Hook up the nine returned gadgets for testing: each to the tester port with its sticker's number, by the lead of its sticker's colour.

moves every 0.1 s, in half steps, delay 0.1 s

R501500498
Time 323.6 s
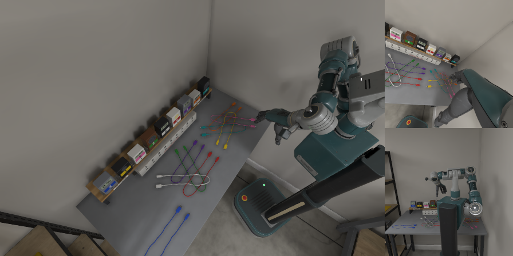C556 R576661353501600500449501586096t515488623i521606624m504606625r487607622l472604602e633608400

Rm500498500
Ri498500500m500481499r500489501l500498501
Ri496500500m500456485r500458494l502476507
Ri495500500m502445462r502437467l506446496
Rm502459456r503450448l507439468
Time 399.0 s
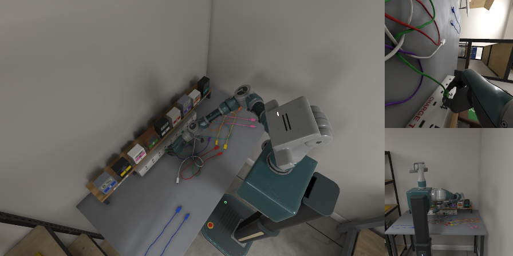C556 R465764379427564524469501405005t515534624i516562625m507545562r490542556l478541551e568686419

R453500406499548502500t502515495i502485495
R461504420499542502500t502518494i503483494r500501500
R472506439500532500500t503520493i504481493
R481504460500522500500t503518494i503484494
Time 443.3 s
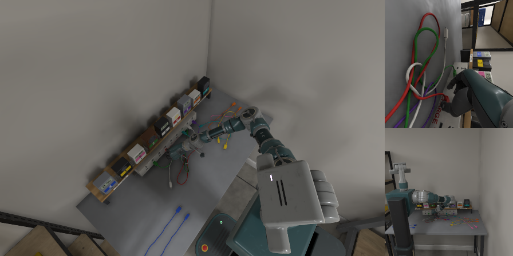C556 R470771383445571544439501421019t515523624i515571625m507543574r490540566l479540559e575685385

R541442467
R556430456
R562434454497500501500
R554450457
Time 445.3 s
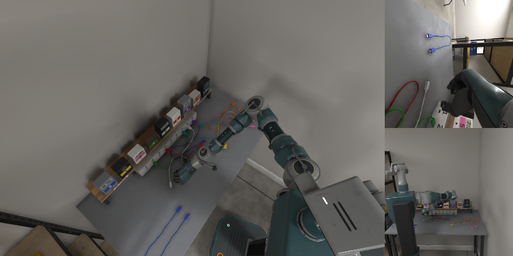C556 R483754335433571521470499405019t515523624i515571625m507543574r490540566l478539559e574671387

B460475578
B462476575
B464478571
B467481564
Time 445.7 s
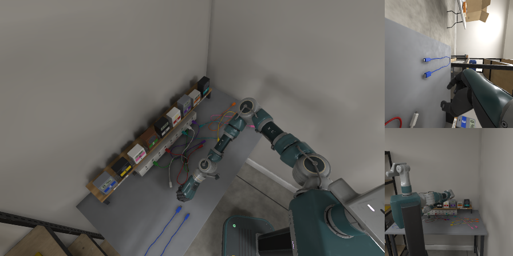C556 R488754313430571505492499400019t515523624i515571625m507543574r490540566l478539559e565671384

B471483556
B476486546
B481489536
B487493525
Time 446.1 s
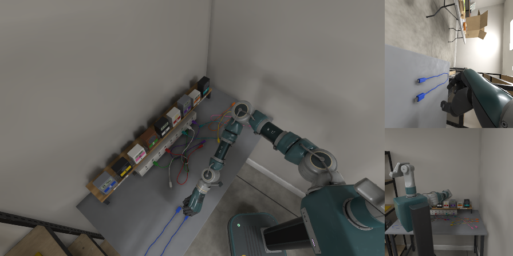C556 R495754298430571494508499400019t515523624i515571625m507543574r490540566l478539559e560671381

B493496514
hold
hold
hold
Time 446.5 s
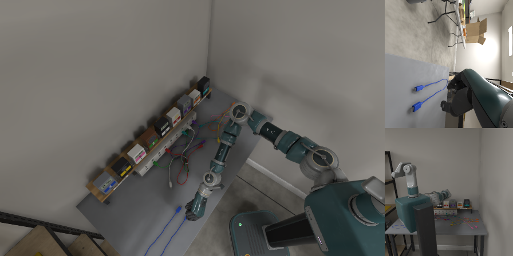C556 R496754295430571492511499401019t515523624i515571625m507543574r490540566l478539559e559671380

hold
hold
R501498498500514500500
R495500496500530500500
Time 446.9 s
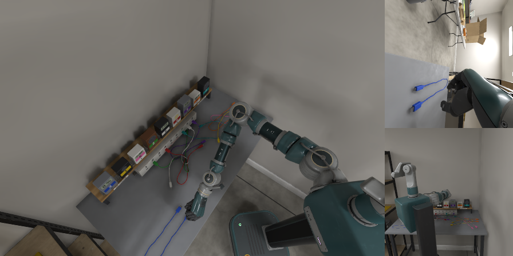C556 R496754295430571492510499401019t515523624i515571625m507543574r490540566l478539559e559672380

R491502494500546500500
R489504496500560500500
R486504497500570500500
R484504496499572502500e466546450
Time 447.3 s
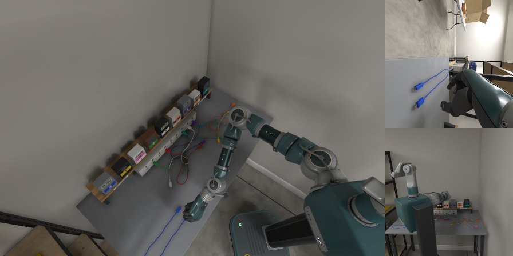C556 R494755296432571518474500404019t515523624i515571625m507543574r490540566l478539559e557680376

R482506497499572502500e458544438
R479506498500574500500
R481508499500574500500
R481510499502574501500
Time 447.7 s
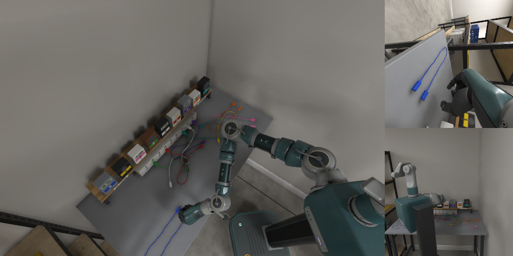C556 R490756297451572550428499430019t515523624i515571625m507543574r490540566l478539559e548690362

R480512501502574501500e467542411
R480514503500574500500e471536411
R477516504500574500500e478534409
R479520504501572498500e483532407
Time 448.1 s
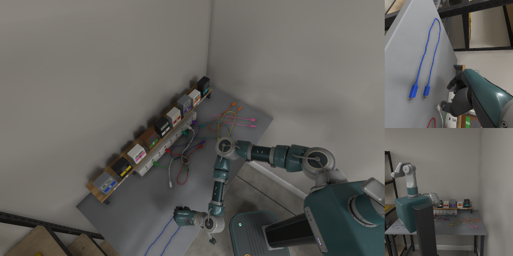C556 R487759298484571568403500477019t515523624i515571625m507543574r490540566l478539559e543698343

R479520504500572500500e486526406
R478520506500572500500
R479518509502570501500
R482518508502564501500
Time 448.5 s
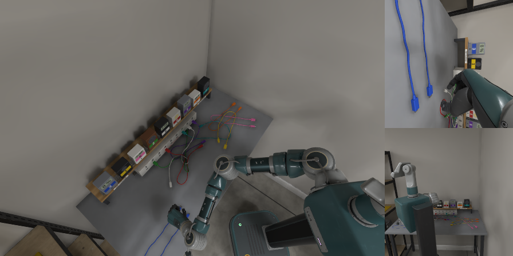C556 R484764300521571567405500530019t515523624i515571625m507543574r490540566l478539559e540703324

R489514506500550500500
R493508506500534500500
R499504504500516500500
R500500500
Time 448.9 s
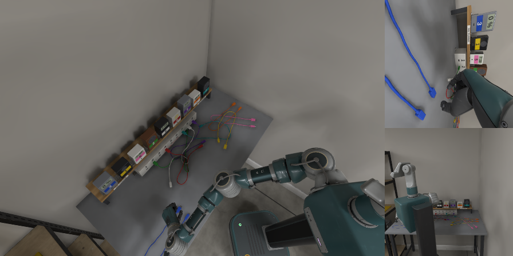C556 R482766301543571557420500560019t515523624i515571625m507543574r490540566l478539559e540703311

hold
hold
R504518500502500501500
R506540500
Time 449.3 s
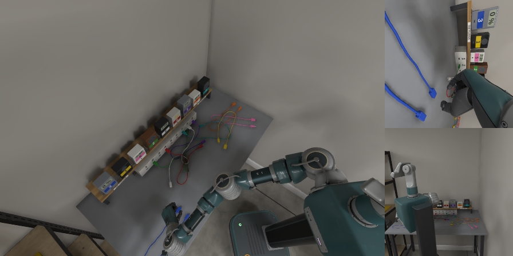C556 R482767301543571556420500560019t515523624i515571625m507543574r490540566l478539559e540703310

R506548500
R504540500499502502500
R504522500
R503506499
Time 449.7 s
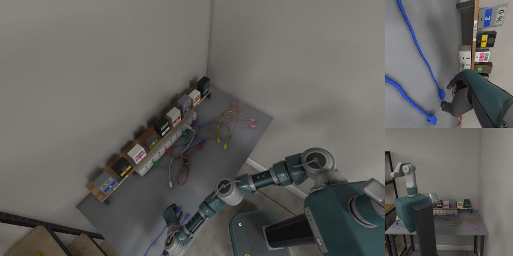C556 R483776301543571556421500561019t515523624i515571625m507543574r490540566l478539559e542705304

hold
hold
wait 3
R503496499
hold
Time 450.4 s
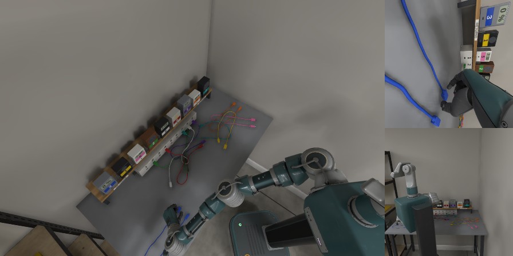C556 R483776301543571556421500561019t515523624i515571625m507543574r490540566l478539559e542705304

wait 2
R503500499500498500500t500505500i500497500
R503504497501498498500
R506506496501498498500t500505500i499497500
R504506495t500504500i500497500
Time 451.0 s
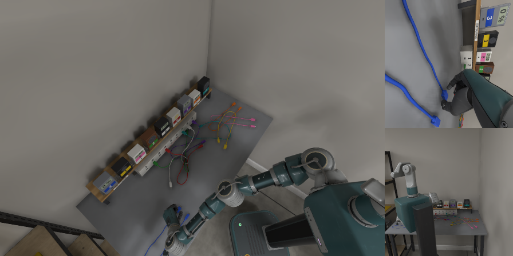C556 R483777301543570557420500560014t515527624i515568625m507543574r490540566l478539559e542705303

R503506497500498500500t500504500i500496500
Rt501504500i500496500
R504502500t501505500i500496500
Rt502505500i501495500
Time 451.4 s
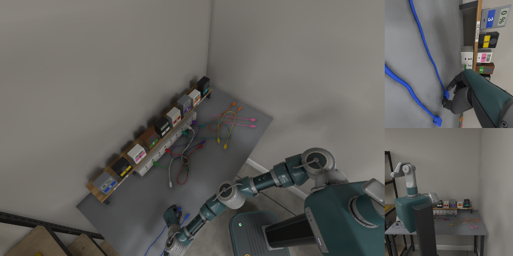C556 R482777301542570557420500559010t514530624i515567625m507543574r490540566l478539559e543705303

Rt501505500i501494500
Rt501505500i501494500
Rt501505500i501493500
Rt501505498i501493498
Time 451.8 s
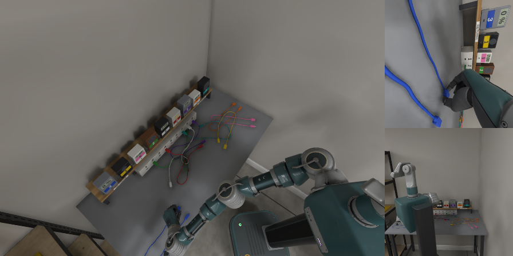C556 R482777301542570557420500559005t514534625i515565626m507543574r490540566l478539559e543705303

Rt502511496i502486495m500500498r500500497l501500498
Rt502517493i503480492m500500497
Rt502518494m500500497r500500497l501501497
R503488499t503521492i504478492m500500497r500500497
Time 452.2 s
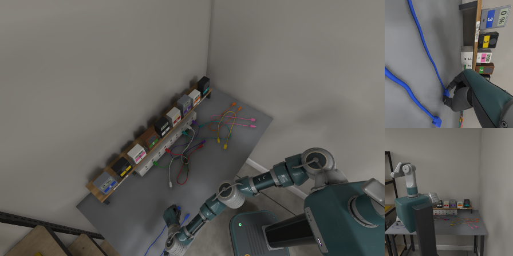C556 R482777301542570557420500559003t514536624i515563626m507544572r490540564l479539557e543706303

R503470499i504477491m500500497r500500497l501500498
R490452509500490500500t502519493i503480493m500500497r500500497l500500498
R471444525500476500500t502512496i502487496m500500497r500500497l500500498
R448450544500460500500t502511496i502488496m500500497l500500498
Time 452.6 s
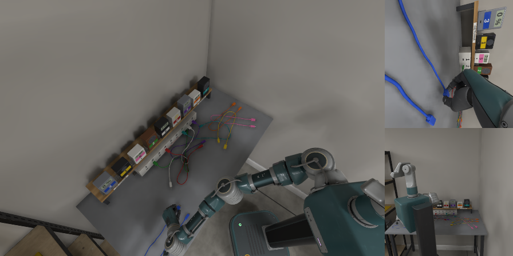C556 R480771302539570559416500555003t514535624i515563626m507544568r490540561l479540554e540704313

R430466556499446502500t502510497i502489497m500500497r500501497l500501498
R418480564499436502500t501512496i502488496m500500497l500501498
R414494569500434500500t501514495i502486495
R424502577500432500500t501516494i502484494m500501498r500501499l500501499e511474597
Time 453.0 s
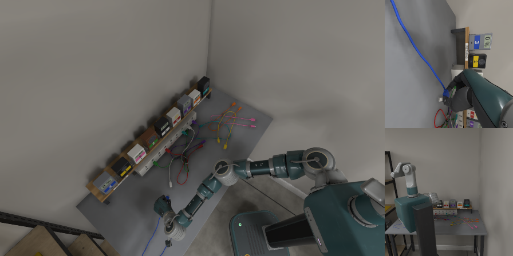C556 R464764315513571570402501518003t515535624i515562625m507544564r490541557l478541552e540699332

R445506590499430502500t502519494i503482494e524470617
R476506604499432502500t503521493i504480493r500501499
R508504615497436501500t503523491i504478491r500501499
R533500617497440501500t503522491
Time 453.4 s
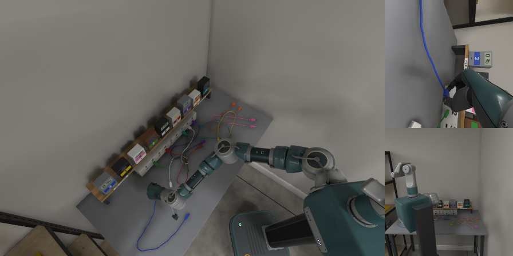C556 R452766335479571568405501469003t515536624i517563626m507545563r490542557l478542551e548693359

R546496617499444502500i503477491r500502499
R548496612499448502500
R546498607500452500500
R539498591498460499500
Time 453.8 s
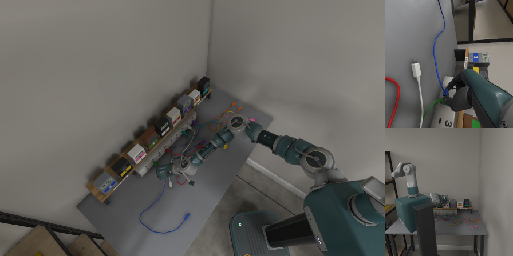C556 R460765359454571553424500435002t514536624i518563626m507545563r490543556l478542551e565684381

R531498568498470499500
R519498538500482500500t504518493i500480492
R509498514t504511497i498487496
Rt505509498i499489497
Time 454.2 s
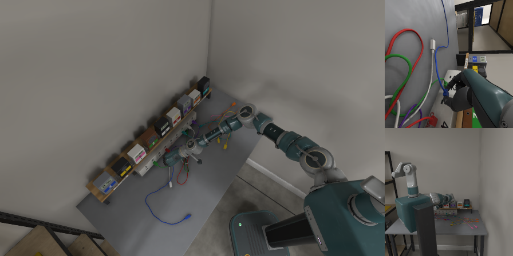C556 R465765372445571543438500421003t514536624i517563626m507545563r490543556l478542551e571682386

Rt504510497
R501498498500500500500t501510497
hold
hold
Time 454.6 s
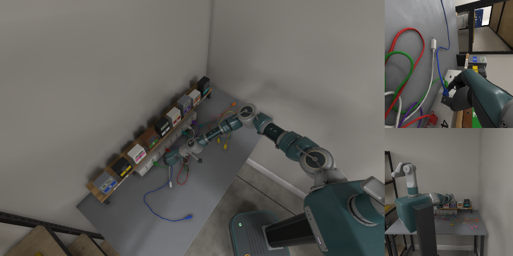C556 R465765372445571543438500421004t517535625i515563626m507545563r490543556l478542551e571682386

R503498497
hold
hold
R497512503501496498500
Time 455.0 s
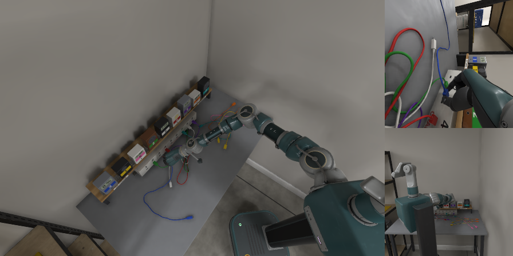C556 R465765371445571543438500421004t516535625i515563626m507545563r490543556l478542551e571682386

R493526508503494497500
R487528512503494497500t499509497i501490497
R486522514503494497500
R487510512503496499500
